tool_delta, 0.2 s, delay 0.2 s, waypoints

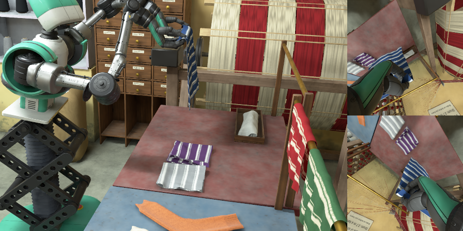R 45 274 1420, 100 -4 -5, 4 100 0, 0, tips 16 43 122, 21 55 124, 4 54 125, -13 52 122, -28 54 109. L 63 272 1661, 100 -3 -4, -3 -100 0, 0, tips 14 -42 123, 21 -53 125, 4 -55 124, -12 -50 122, -28 -51 109. Base. Camera 1513, 1 39 92, 100 -3 0

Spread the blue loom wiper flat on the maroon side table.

R500500499501500500500t501505498i500497499m500500500r500501500l500500500 L500500499499500500500t502493497i499506498m500500500r500499500l500499500 B500500500
